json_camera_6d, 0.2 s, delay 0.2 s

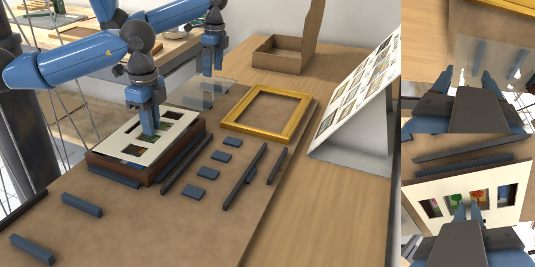R -121 -15 826, 5 84 54, -45 51 -74, 16. L 41 -215 1126, -2 87 49, -47 42 -78, 69. Base. Camera 515, -2 -84 -55
{"right": {"position": [-0.121, -0.015, 0.826], "rotation": [0.891, 0.208, -0.403, -0.451, 0.506, -0.736], "gripper": 0.016}, "left": {"position": [0.041, -0.215, 1.126], "rotation": [0.883, 0.244, -0.401, -0.469, 0.423, -0.775], "gripper": 0.069}, "base": [0.000, 0.000, 0.000]}

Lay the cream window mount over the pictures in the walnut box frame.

{"right": {"position": [-0.120, -0.014, 0.831], "rotation": [0.881, 0.221, -0.419, -0.471, 0.500, -0.727], "gripper": 0.007}, "left": {"position": [0.041, -0.215, 1.125], "rotation": [0.883, 0.244, -0.401, -0.469, 0.423, -0.775], "gripper": 0.069}, "base": [0.000, 0.000, 0.000]}
